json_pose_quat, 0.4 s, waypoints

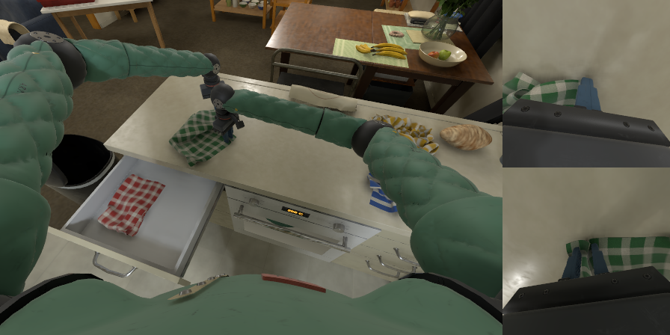R 743 98 926, 0 0 -100, -84 54 0, 21. L 947 170 925, -1 0 -100, 31 -95 0, 0. Base. Head 0 55. Camera 131 1 1582, 57 0 -82, 0 -100 0
{"right": {"position": [0.743, 0.098, 0.926], "rotation": [0.000, 0.480, -0.877, 0.001], "gripper": 0.021}, "left": {"position": [0.947, 0.170, 0.925], "rotation": [0.000, 0.988, 0.156, -0.003], "gripper": 0.000}, "base": [0.000, 0.000, 0.000], "head": [-0.002, 0.959]}

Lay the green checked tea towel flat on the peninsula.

{"right": {"position": [0.742, 0.098, 0.923], "rotation": [0.003, 0.480, -0.877, -0.001], "gripper": 0.008}, "left": {"position": [0.967, 0.159, 0.922], "rotation": [0.000, 0.990, 0.141, -0.001]}, "base": [0.000, 0.000, -0.001]}
